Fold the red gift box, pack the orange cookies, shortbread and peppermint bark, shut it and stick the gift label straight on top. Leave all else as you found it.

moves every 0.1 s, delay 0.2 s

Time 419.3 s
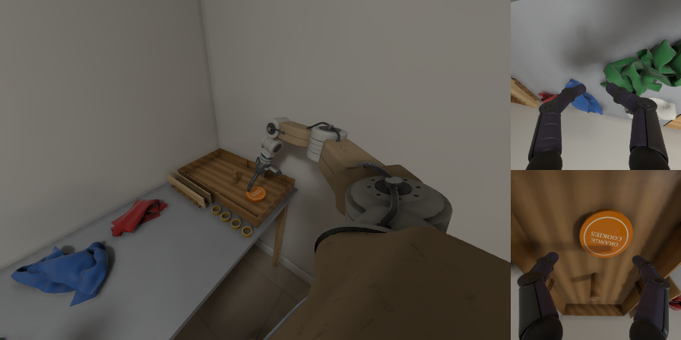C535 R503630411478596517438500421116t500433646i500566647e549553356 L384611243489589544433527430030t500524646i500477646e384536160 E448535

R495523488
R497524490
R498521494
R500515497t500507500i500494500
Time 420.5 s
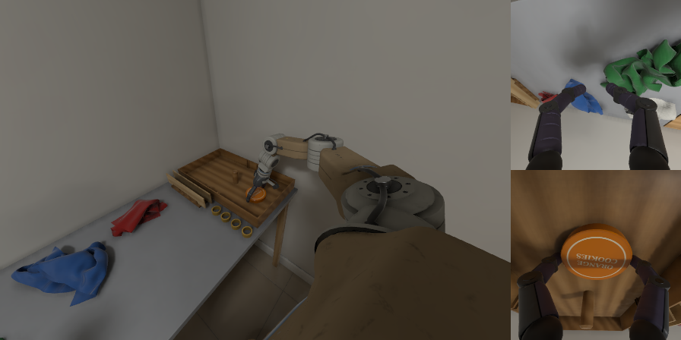C535 R501644406478596517438500421098t500442646i500557647e549559355 L384611243489589544433527430030t500524646i500477646e384536160 E448535

Rt500531498i500461494
R500496498i500462494
R500484498t500528499i500463495
R500468498500499500500t500525499i500464495
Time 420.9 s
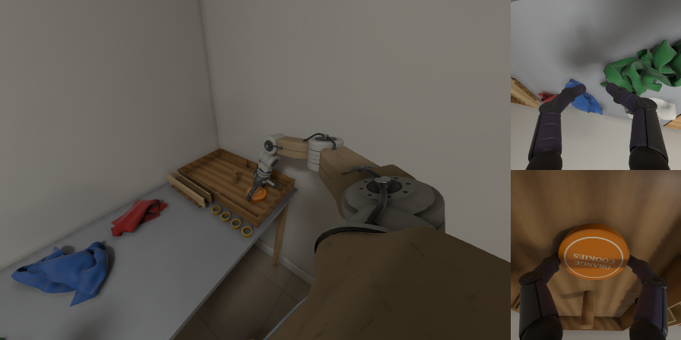C535 R501644406478596517438500421094t500441647i500552647e549559355 L384611243489589544433527430030t500524646i500477646e384536160 E448535

R499451497500496499500t500522500i500466497
R496442492500492499500t500520500i500469498
R486446478499485498500t500519500i500472498e497474503
R476459462499478498500t500518500i500473498e496474503
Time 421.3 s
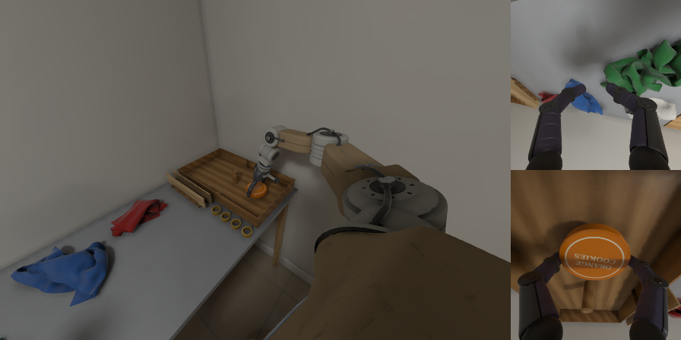C535 R501634406478596517440500420094t500442646i500553647e551555355 L384611243489589544433527430030t500524646i500477646e384536160 E448535

R469475450499475498500t500517501i500474499e493478503
R465486444499474498500i500475499e489482502
R464493442498474498500i500476499e482482502
R465495443498474499500t500517501e479482501
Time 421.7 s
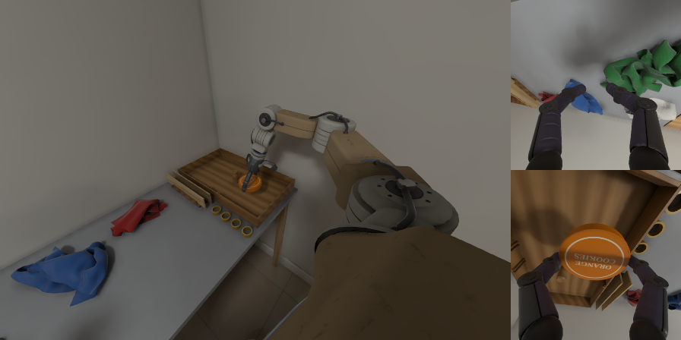C535 R492617393477597511463501407094t500442646i500553647e552545356 L384611243489589544433527430030t500524646i500477646e384536160 E448535

R464494442498474500500e476484501
R465494442498474501500
R465493444499474501500
R468495447499474502500
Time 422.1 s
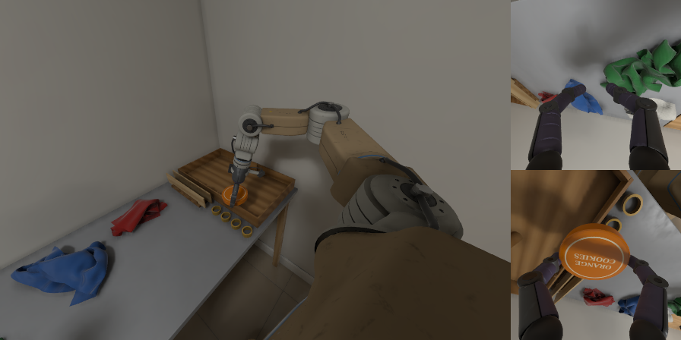C535 R478615371476597501498500400095t500442646i500553647e545538357 L384610243490589544433527430030t500524646i500477646e384536160 E448535

R473495456499475503500
R479496465498476503500
R489497481499485502500t500518501i500475499
R496498492
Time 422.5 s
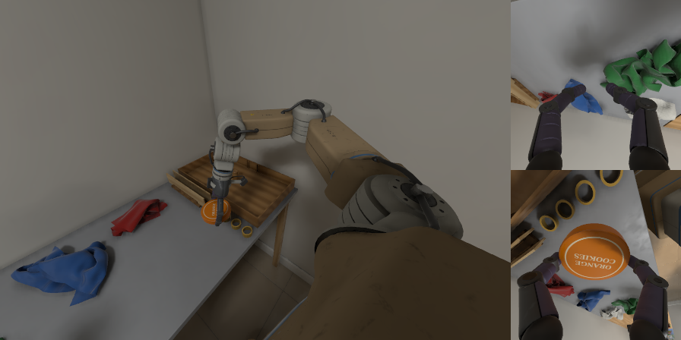C535 R464613350476597492534500406095t500442646i500553647e534537357 L384611243489589544433527430030t500524646i500477646e384536160 E448535

hold
hold
hold
hold
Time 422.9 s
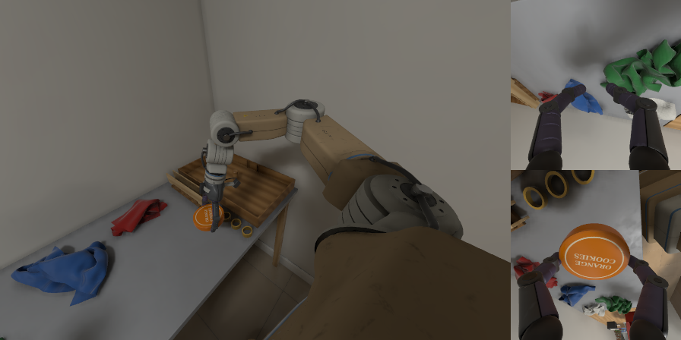C535 R461613345475596487546500411095t500442646i500553647e531537356 L384611243489589544433527430030t500524646i500477646e384536160 E448535

E507503
E529510
E561520
E596531
E624540
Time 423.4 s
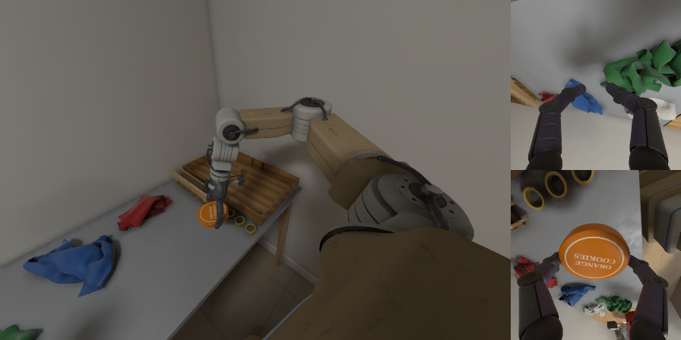C536 R467613347475596489541500409095t500442646i500553647e538536354 L385610250492589545430527434030t500524646i500477646e380536166 E451536

E642546
E648548
E641545
E619538
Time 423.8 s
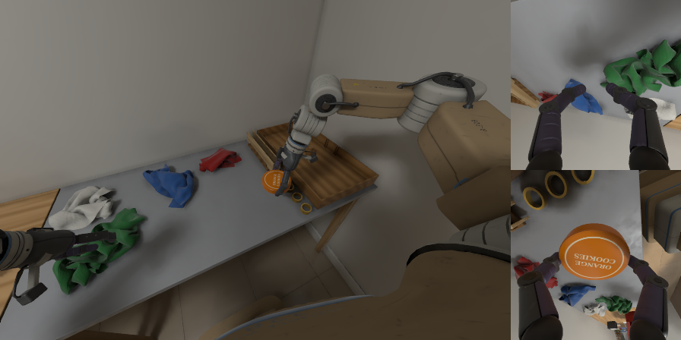C546 R528609349472596502493500400095t500442646i500553647e593533322 L409607303514589543407527476030t500524646i500477646e365533232 E480545

E585527
hold
hold
hold
